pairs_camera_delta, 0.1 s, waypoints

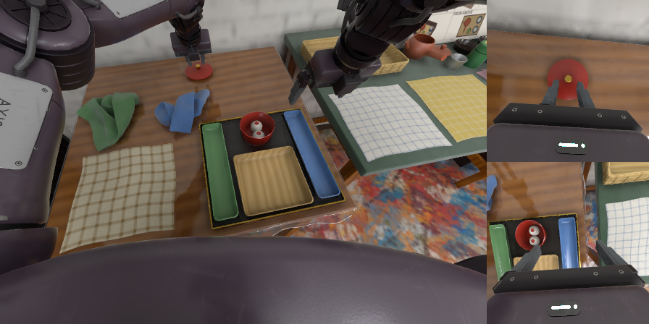R 171 -154 443, -7 19 98, 98 -17 11, 110. L -165 -355 676, -10 4 99, 98 -18 10, 35. Base. Head 0 60. Camera 1169, 0 -50 -87

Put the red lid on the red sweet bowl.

R: position x=+0 y=+0 z=+0 rotation rx=+0.6 ry=+0.0 rz=+0.1 | L: position x=-1 y=+0 z=+11 rotation rx=+0.0 ry=-0.2 rz=-0.8 grip=+1 | head pan=+0.6 tilt=-0.1
